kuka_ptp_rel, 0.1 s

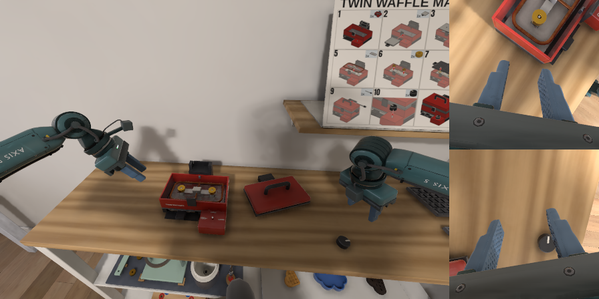R joints 78 61 -86 105 -111 99 111, 442 -367 100, 0 -34 -94, -92 -36 13, 52. L joints 62 68 -58 99 -80 75 -41, 484 296 157, 19 -45 -87, -92 -39 0, 36. Torso joints 439. Base. Head 4 36. Camera 117 6 523, 81 6 -58, 7 -100 0

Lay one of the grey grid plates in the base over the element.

R: PTP_REL {A1 0.48, A2 2.56, A3 -1.14, A4 -1.39, A5 -0.94, A6 -1.63, A7 -1.78}
